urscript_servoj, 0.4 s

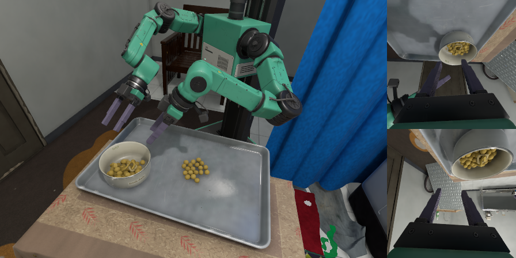R joints 105 -4 -123 57 -102 28 -120, 633 139 156, 72 36 -59, -41 91 5, 50. L joints 28 58 -18 118 67 -79 4, 534 249 163, 49 -30 -82, 52 85 0, 50. Torso joints 481. Camera 682 699 558, -43 -65 -62, -86 51 6
servoj([1.8374, -0.0727, -2.1554, 0.9865, -1.7727, 0.4894, -2.0938]) # right
rq_move(94) # right
servoj([0.4873, 1.0079, -0.3225, 2.0512, 1.1616, -1.3770, 0.0725]) # left
rq_move(96) # left
set_torso([0.481])

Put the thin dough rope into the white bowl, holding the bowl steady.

servoj([1.8439, -0.0651, -2.1513, 0.9991, -1.7679, 0.4960, -2.0979]) # right
servoj([0.4902, 1.0061, -0.3240, 2.0485, 1.1636, -1.3784, 0.0702]) # left
